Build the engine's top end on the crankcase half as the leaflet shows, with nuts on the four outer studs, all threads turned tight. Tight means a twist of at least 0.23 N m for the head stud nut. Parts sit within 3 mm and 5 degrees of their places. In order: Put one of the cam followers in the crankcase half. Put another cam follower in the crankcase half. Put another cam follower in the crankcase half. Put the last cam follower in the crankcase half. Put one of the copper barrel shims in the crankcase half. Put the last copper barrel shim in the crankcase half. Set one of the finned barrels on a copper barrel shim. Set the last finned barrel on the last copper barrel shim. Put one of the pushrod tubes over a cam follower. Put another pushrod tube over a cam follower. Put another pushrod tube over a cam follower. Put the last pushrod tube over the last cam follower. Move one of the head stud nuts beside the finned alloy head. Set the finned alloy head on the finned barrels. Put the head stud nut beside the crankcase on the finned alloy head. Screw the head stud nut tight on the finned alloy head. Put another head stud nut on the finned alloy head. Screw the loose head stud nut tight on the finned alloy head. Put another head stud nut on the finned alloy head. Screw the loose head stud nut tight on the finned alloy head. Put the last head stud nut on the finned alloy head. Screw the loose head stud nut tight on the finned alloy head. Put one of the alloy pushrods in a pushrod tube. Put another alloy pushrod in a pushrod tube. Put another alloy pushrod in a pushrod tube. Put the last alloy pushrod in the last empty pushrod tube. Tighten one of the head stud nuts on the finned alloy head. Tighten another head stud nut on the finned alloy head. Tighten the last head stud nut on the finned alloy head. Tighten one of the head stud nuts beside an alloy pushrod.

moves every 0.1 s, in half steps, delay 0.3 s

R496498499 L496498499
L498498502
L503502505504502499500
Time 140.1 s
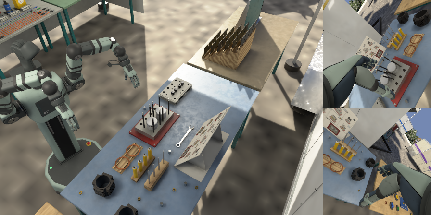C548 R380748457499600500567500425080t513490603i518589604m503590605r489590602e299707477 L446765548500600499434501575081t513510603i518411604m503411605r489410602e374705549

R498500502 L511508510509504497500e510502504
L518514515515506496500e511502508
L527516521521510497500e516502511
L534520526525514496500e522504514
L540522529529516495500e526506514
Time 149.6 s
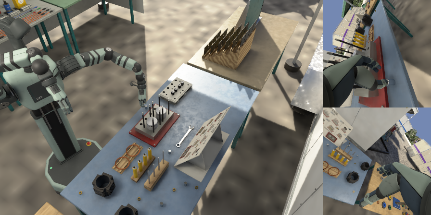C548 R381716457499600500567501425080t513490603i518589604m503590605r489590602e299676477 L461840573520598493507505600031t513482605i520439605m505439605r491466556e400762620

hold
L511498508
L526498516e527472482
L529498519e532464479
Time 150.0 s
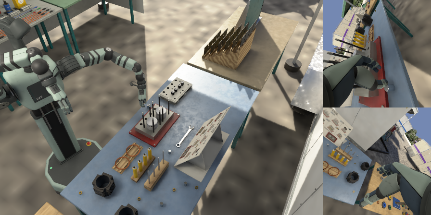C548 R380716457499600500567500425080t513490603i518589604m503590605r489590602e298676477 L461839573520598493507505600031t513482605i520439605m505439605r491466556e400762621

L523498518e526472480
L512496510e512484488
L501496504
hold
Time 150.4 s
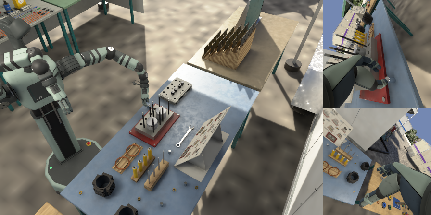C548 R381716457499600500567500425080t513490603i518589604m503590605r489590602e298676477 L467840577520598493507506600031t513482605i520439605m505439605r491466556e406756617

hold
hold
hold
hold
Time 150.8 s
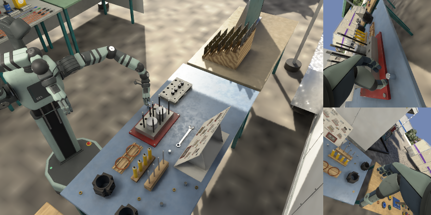C548 R380716457499600500567500425080t513490603i518589604m503590605r489590602e298676477 L468840577520598493507505600031t513482605i520439605m505439605r491466556e406755616

L494496499
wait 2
L496514499
L496532501
L498534502
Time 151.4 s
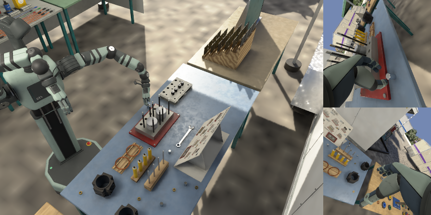C548 R380716457499600500567500425080t513490603i518589604m503590605r489590602e298676477 L467840577520598493507505600031t513482605i520439605m505439605r491466556e406755616

L496530501498500498500
L494518501
hold
hold
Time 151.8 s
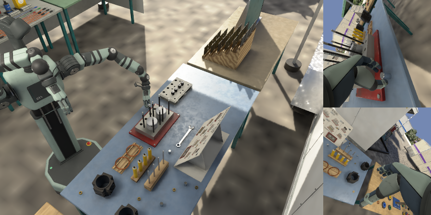C548 R381716457499600500567500425080t513490603i518589604m503590605r489590602e299676477 L468847577520598493507506600031t513482605i520439605m505439605r491466556e408758613

Lt500497500i500502500m500502500
Lt500494500i500505500m500505500
Lt500491500i500509500m500508500
Lt500495500i500505500m500508500
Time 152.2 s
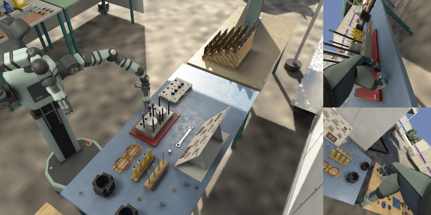C548 R380716457499600500567500425080t513490603i518589604m503590605r489590602e298676477 L467848577520598493507506600030t513482605i520439605m505439605r491466556e408759613

Lt500496500i500506500m500505500
Lt500496500i500504500m500505500
Lt500496499i500502499m500501499
Lt500493497i500503498m500503498r500500497
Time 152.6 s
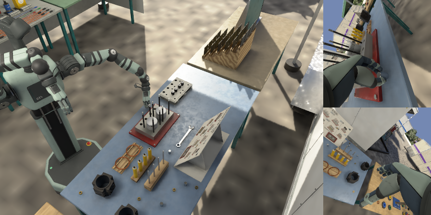C548 R381716457499600500567500425080t513490603i518589604m503590605r489590602e298676477 L467848577520598493507506600016t513475605i520447606m505447605r491466556e408759613

L496496501i500502499
L496486501t500492498i500504499m500505498
L496476499r500500498
L494474499r500500498
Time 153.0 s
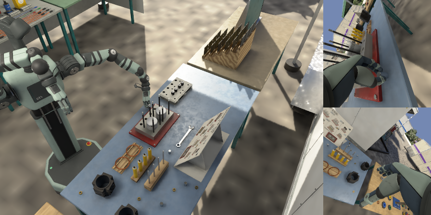C548 R381716457499600500567500425080t513490603i518589604m503590605r489590602e298676477 L467848577520598493507506600012t513473604i520449605m505447605r491466553e408759613

L494476499r500500498
L494484501
Lr500500498
hold
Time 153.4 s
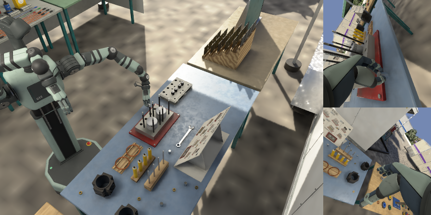C548 R380716457499600500567500425080t513490603i518589604m503590605r489590602e298676477 L467844577520598493507506600011t513473604i520450605m506448605r491466551e408755615

L496496499
Lr500499498
hold
hold
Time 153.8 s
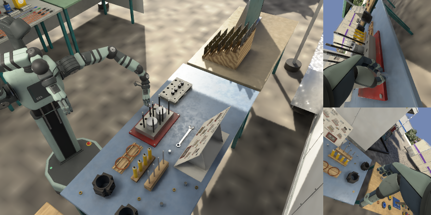C548 R381716457499600500567500425080t513490603i518589604m503590605r489590602e298676477 L467843577520598493507506600011t513473604i520450605m506448605r491466549e407754615

hold
L496472501500502500500
L494446499502506502500
L491432480501510504500
L493426454501514504500
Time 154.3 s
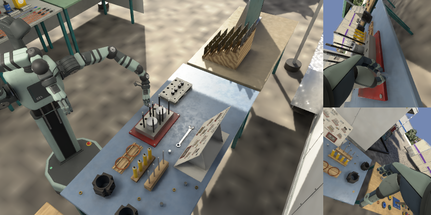C548 R381716457499600500567500425080t513490603i518589604m503590605r489590602e298676477 L468841577520598492507506600011t513473604i520450605m506448605r491465548e407753616

L494444428502516502500t501491497i499503499m499506498r500499499
L495470408502514502500t501490497i499504499
L494482400501514504500t501489497
L492488401501514504500
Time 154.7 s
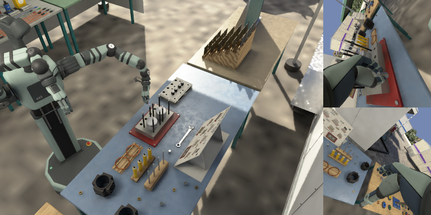C548 R380716457499600500567500425080t513490603i518589604m503590605r489590602e298676477 L467828568517598492517505598011t513473604i520450605m505448605r491465547e409749615

L491500407502512502500
L492510415502512502500
L493522444502512502500
L496532475500508502500
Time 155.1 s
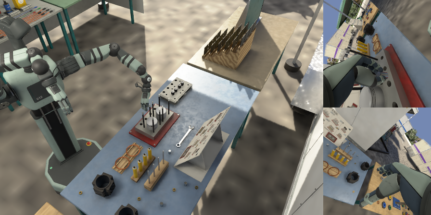C548 R381716457499600500567500425080t513490603i518589604m503590605r489590602e298676477 L466827546513599493527504596011t513472604i520450605m505448605r491464547e418741602

L497522493500504500500t500492497
Lt500494498i499503499m500505498
hold
hold
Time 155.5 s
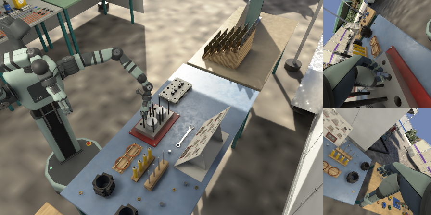C548 R381716457499600500567501425080t513490603i518589604m503590605r489590602e298676477 L465833538511599493533503594011t513472604i520450605m505448605r491464547e422741592

L498500502500500502500t500493498
L499502504499500504500
L500500502501500504500
L498498502
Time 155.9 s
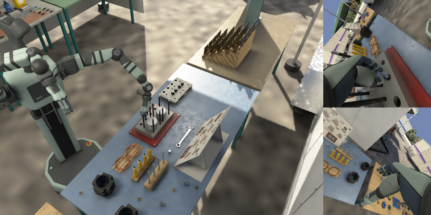C548 R380716457499600500567500425080t513490603i518589604m503590605r489590602e298676477 L465833538510599493533504594011t513473604i520450605m505448605r491464547e422742592

hold
hold
L496504501
L496510501500500498500
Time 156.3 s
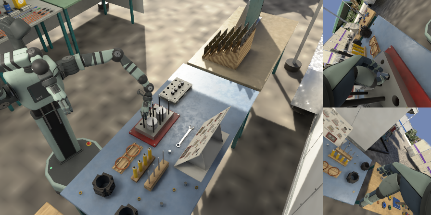C548 R381716457499600500567501425080t513490603i518589604m503590605r489590602e298676477 L465833538508599493533504594011t513473604i520450605m505448605r491464547e423742591

L496512501
L496512501
Lt500492497
Lt500490497
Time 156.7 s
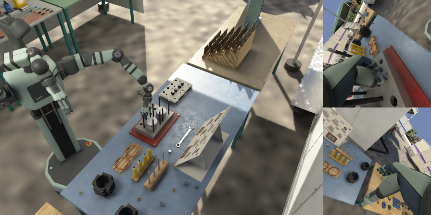C548 R380716457499600500567500425080t513490603i518589604m503590605r489590602e298676477 L465835538509599493533503594011t513473604i520451605m505448605r491464547e423743590

Lt501489497i499503499m500506498
hold
hold
L496492501t501490497
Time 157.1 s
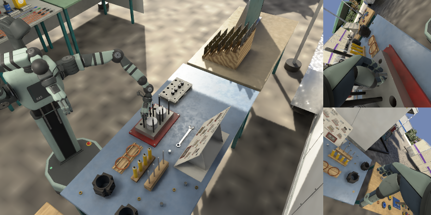C548 R380716457499600500567500425080t513490603i518589604m503590605r489590602e298676477 L465836538509599493533504594011t512473604i519451605m505448605r491464547e423743590

L494484501
L489484492497500495500t500492498
L480490485493500491500t500494498i500502499m500505498
L477494482494500489500i500502500
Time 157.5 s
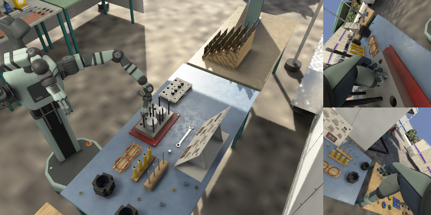C548 R381716457499600500567501425080t513490603i518589604m503590605r489590602e298676477 L465835538509599493533503594011t512472604i519451605m505448605r491464547e423742591

L479496482494500489500t500493498
L484502487495500493500
L491508492499500496500t500495499m500504499
Lt500498500i500501500m500501500
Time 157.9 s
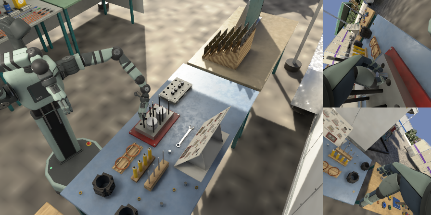C548 R380716457499600500567500425080t513490603i518589604m503590605r489590602e298676477 L461834535516598489533505594011t512473604i520450605m505448605r491464547e421742595

Lt500501500i500499500m500499500
hold
Li500498500m500499500
Lt500501500m500499500
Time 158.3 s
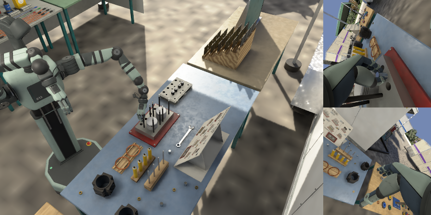C548 R381716457499600500567500425080t513490603i518589604m503590605r489590602e298676477 L461835533518598488533505594013t512474604i520450605m505447606r491464547e421742595

Lt500503500i500497500m500497500
Lt500505500i500493500m500495500r500501502
Lr500502505
Lr500502507
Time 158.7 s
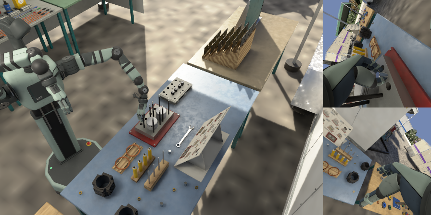C548 R380716457499600500567500425080t513490603i518589604m503590605r489590602e298676477 L460835534518598488533505594016t512476604i520448605m505445606r491464547e421742595

Lr500501505
Lr500500504
hold
hold
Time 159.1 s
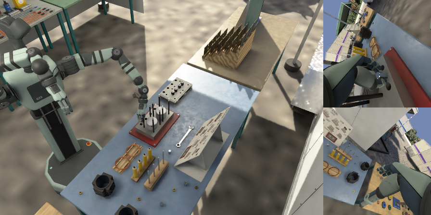C548 R380716457499600500567500425080t513490603i518589604m503590605r489590602e298676477 L460835534518598488533505594025t512480604i520442605m505441606r491466553e421742595

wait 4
L498498502
hold
hold
L498498500
hold
L498494500t501501500i500499500m501499500
L498486500
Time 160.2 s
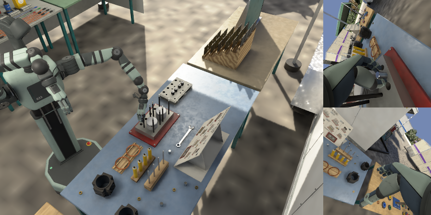C548 R380716457499600500567500425080t513490603i518589604m503590605r489590602e298676477 L461835534518598488533505594026t512480604i520442605m505441606r491466555e421742595

L496476501i500499500
L496472501t500501500
L496474501
L496484501
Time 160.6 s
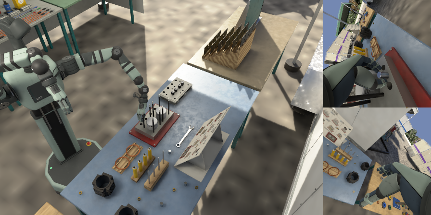C548 R381716457499600500567500425080t513490603i518589604m503590605r489590602e298676477 L461833534518598488533505594027t513481604i520441605m506440606r491466555e420741596

L496492499
hold
hold
L500508500
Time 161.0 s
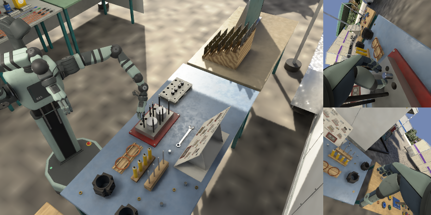C548 R380716457499600500567500425080t513490603i518589604m503590605r489590602e298676477 L461829534518598488533505594028t513481604i520441605m506440606r491466555e420740598

L500518500498500500500
L498522500
L498518500
L498510502500500500500
hold
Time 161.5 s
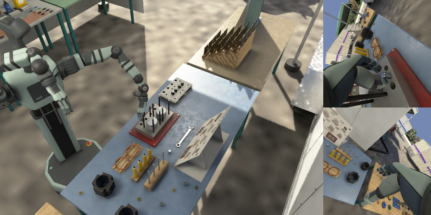C548 R380716457499600500567500425080t513490603i518589604m503590605r489590602e298676477 L461832533518598488533506594028t513481604i520441605m506440606r491466555e421741596

hold
Lt500499500i500502500m500503500
Lt500495500i500505500m500506500
Lt500492500i500505500
Lt500496500i500505500m500506500
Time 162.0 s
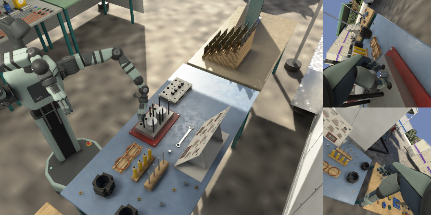C548 R380716457499600500567500425080t513490603i518589604m503590605r489590602e298676477 L461834534518598488533506594028t513481604i520441605m506440606r491466555e421742595

Lt500496500i500505500m500505500
Lt500497500i500505500
Lt500496500i500503500m500502499
Lt500498499i500501499m499503498
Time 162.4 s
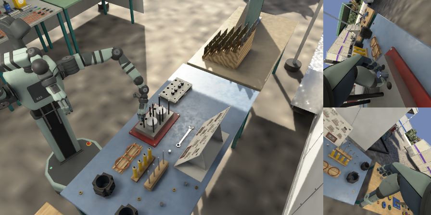C548 R381716457499600500567500425080t513490603i518589604m503590605r489590602e298676477 L461835534518598488533506594016t513475604i520447605m506447606r491466555e421742595

Lt500493498i499503499m499505498r500500499
Lt501489496i499505498m499506497r500500497
L498496500
L498486500i499505498m500506498
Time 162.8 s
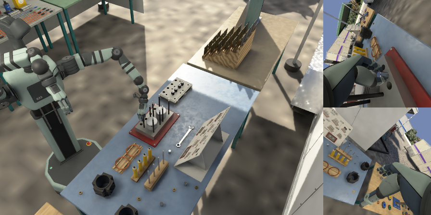C548 R380716457499600500567500425080t513490603i518589604m503590605r489590602e298676477 L461834534518598488533506594013t513475605i520449605m505449605r491466555e421742595

L496476499r500500498
L496474499t500490497r500500498
L496476501r500500498
hold
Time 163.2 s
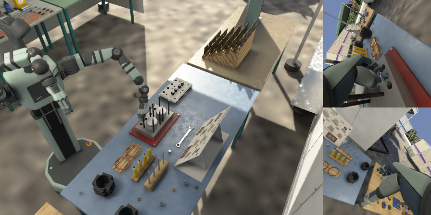C548 R381716457499600500567500425080t513490603i518589604m503590605r489590602e298676477 L461833533518598488533506594011t513473604i520450605m505450605r491466552e421741596

L496494499r500499498
hold
hold
L507502509503500505500r500499498
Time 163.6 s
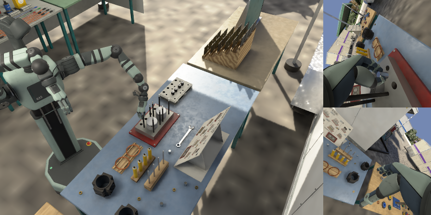C548 R380716457499600500567500425080t513490603i518589604m503590605r489590602e298676477 L461830534518598488533506594011t513474604i519450605m505450605r491466550e420740597

L517510519505500509500
L519512521505500509500
L515510519505500507500
L509504510
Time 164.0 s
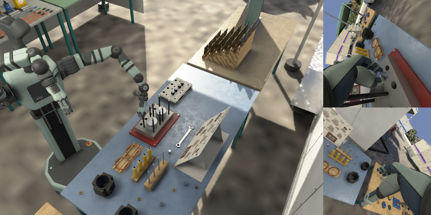C548 R380716457499600500567500425080t513490603i518589604m503590605r489590602e298676477 L462830535515598489533505594011t513474604i519450605m505450605r491465548e421740595

L502498502502500500500
hold
L496496501
L496498501
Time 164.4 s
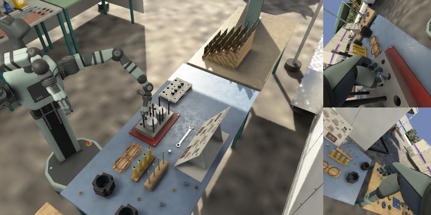C548 R381716457499600500567501425080t513490603i518589604m503590605r489590602e298676477 L466833538511599492533504594011t513474604i519450605m505450605r491464547e422741591

L496506501
L494514501
L494514501502500500500
L496512499
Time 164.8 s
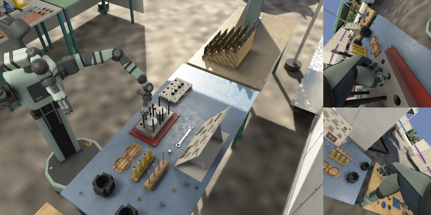C548 R380716457499600500567500425080t513490603i518589604m503590605r489590602e298676477 L465833538511599492533504594011t513474604i519450605m505450605r491464547e422742591

L496510501
hold
hold
L493492503
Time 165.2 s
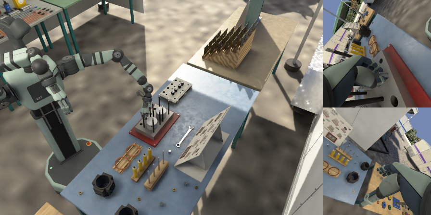C548 R380716457499600500567500425080t513490603i518589604m503590605r489590602e298676477 L465836538511599493533503594011t512473604i519451604m505449606r491464547e423743590

L491484503
L489486494496500497500
L482490485493500493500
L477492480493500491500
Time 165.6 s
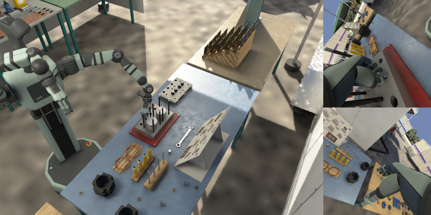C548 R381716457499600500567501425080t513490603i518589604m503590605r489590602e298676477 L465835538511599493533503594011t512474604i519450605m505449606r491464547e423742591

L477496480495500491500
L484502487497500493500
L492508497t500492498i500503500m500505498
L496506499498500498500t500497499i500501500m500502499
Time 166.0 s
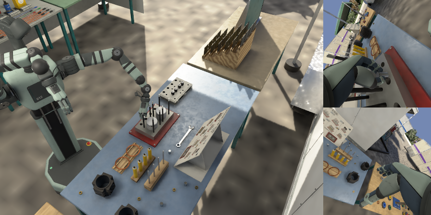C548 R380716457499600500567500425080t513490603i518589604m503590605r489590602e298676477 L462834535516598489533505594011t512474604i519450605m505449606r491464547e421741594

Lt500501500i500500499m500499500
Li500499499
Lt500501500m500499500
Li500498500m500499500
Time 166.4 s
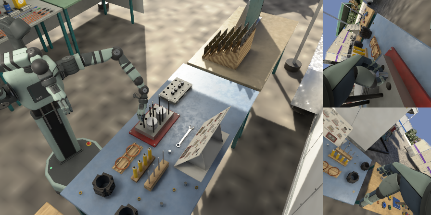C548 R380716457499600500567500425080t513490603i518589604m503590605r489590602e298676477 L461835533518598488533506594012t512474604i520450605m505449606r491464547e421742594

Lt500503500i499496501m500497500
Lt500506500i500494501m500493500r500501502
Li500495501r500501504
Lt500502500i501496500r500501506
